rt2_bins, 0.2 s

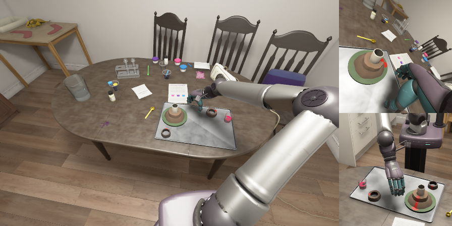R 605 -42 86, 0 0 -100, 86 51 1, 76, tips 15 1 124, 21 93 126, 4 92 126, -13 92 122, -28 94 108. Camera 21 147 694, 66 -5 -75, -7 -100 0

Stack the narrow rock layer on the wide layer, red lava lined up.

0 130 93 128 128 128 126 66 129 130 128 128 123 128 128 128 127 128 128 128 128 127 128
